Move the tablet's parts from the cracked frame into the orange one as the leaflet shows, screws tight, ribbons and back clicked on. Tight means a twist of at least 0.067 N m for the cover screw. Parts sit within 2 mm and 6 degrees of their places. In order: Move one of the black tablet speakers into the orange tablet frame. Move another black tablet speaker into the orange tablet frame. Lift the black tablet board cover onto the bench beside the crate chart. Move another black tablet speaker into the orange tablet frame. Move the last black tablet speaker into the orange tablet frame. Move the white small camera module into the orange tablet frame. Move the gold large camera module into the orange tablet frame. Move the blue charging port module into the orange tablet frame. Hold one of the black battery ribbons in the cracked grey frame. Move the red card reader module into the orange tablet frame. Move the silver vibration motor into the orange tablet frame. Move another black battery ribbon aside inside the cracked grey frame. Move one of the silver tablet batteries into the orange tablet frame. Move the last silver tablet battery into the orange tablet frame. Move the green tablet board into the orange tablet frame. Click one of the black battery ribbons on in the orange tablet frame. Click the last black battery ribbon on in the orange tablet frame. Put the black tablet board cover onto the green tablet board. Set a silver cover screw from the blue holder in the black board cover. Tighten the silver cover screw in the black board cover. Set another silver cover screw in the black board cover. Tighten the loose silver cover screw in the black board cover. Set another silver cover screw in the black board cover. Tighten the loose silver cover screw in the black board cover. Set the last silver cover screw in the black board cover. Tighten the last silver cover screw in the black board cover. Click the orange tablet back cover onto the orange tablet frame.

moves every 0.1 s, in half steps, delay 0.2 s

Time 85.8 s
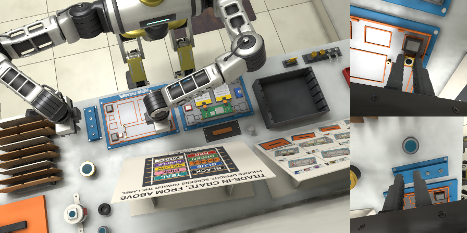C573 R407728314500600500476500597016e352687359 L477742318500600500524500403015e541671349

L500506500
L500506500
hold
L499502502
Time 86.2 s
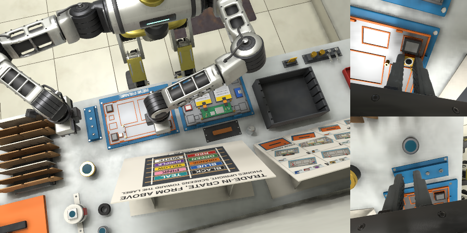C573 R407728314500600500476500597016e352687359 L477743318500600500524500403015e540672349

L499502502
hold
hold
hold
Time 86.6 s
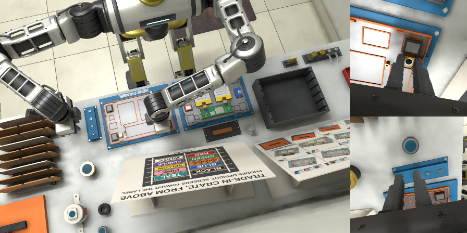C573 R407728314500600500476500597016e352687359 L477744318500600500524500403015e540672349

hold
L501502498
hold
L500504500
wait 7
L501502498500500500514
L501502498500500500505
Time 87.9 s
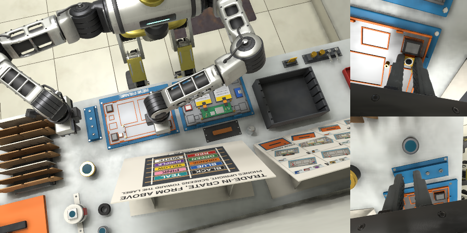C573 R407728314500600500476500597016e352687359 L477744318500600500524500403015e540672349

hold
hold
hold
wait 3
L502494501
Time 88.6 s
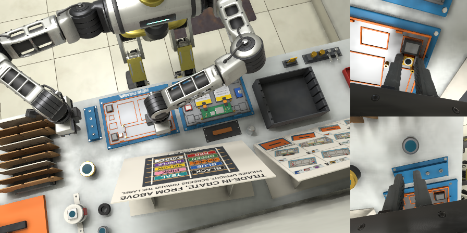C573 R407728314500600500476500597016e352687359 L477744318500600500524500403020e540672349

L502486501
L507476503
L518470508e517476512
L538476517
R500500500 L559488526
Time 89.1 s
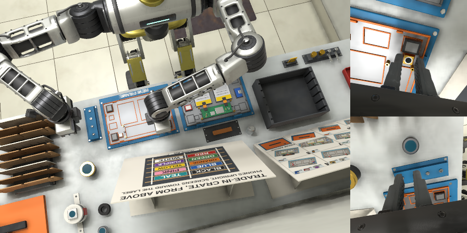C573 R407728314500600500476500597016e352687359 L479741318500600500524500403020e543669350

L578496532
L586500538
L591502540
L595502542501500498524
